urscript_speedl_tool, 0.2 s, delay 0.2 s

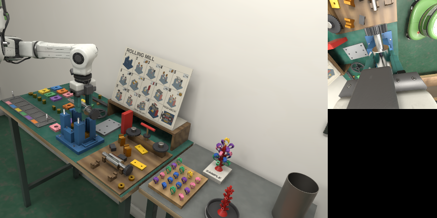R -279 533 970, 0 100 0, -61 0 -79, 42. Base. Camera 741, 6 46 89, 99 -12 0

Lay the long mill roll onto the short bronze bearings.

speedl(in_tool([-0.080, -0.020, 0.077, 0.00, 0.00, 0.00]), a=5)
rq_move(167)
set_base([0.000, 0.000, 0.00])
